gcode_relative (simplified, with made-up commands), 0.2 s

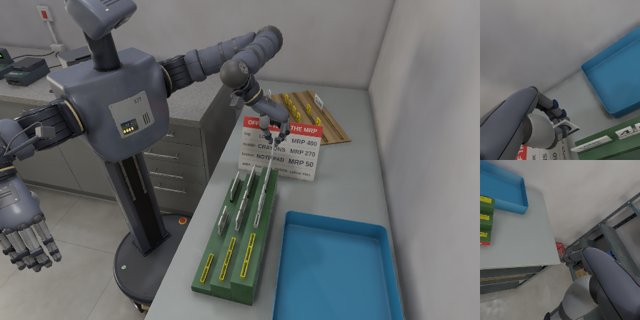R 369 -360 1155, 0 0 -100, 98 -18 0, 96, tips 15 -12 123, 21 106 124, 4 106 125, -13 107 122, -28 104 102. L 505 212 1136, 3 3 -100, -82 -58 -4, 0, tips 15 -40 124, 24 -54 125, 7 -55 125, -10 -43 56, -22 -41 51. Base. Camera 884 -344 1641, -51 55 -66, 74 67 -1

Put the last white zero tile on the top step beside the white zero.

T2 G91 G1 X20.1 Y-44.4 Z1.2 A0.3 B-0.4 C-1.2 S0.0
